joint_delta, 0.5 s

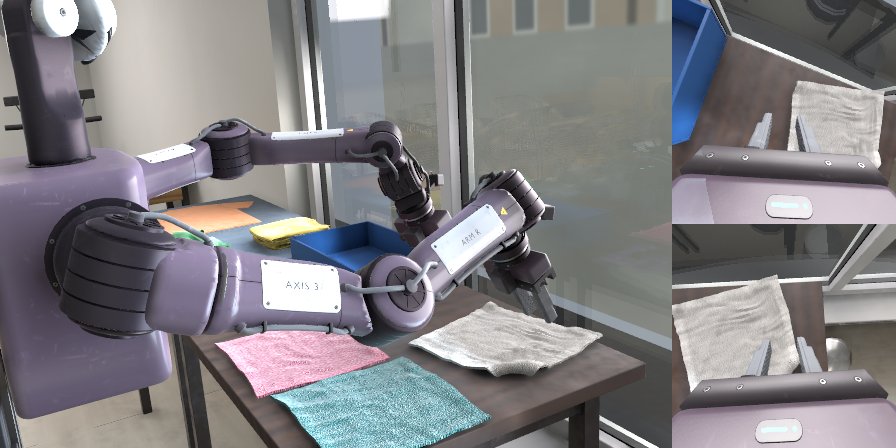R joints 69 3 -33 43 -66 -65 -94, 738 -78 101, 45 -1 -89, 3 -100 3, 37. L joints 98 21 -101 55 -66 -5 -41, 734 180 118, 44 1 -90, 24 -96 11, 34. Torso joints 652. Base. Camera -5 -877 544, 42 87 -25, 89 -45 -8

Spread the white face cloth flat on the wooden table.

R487448610476426388704500 L500525556546397492688501 B500500500
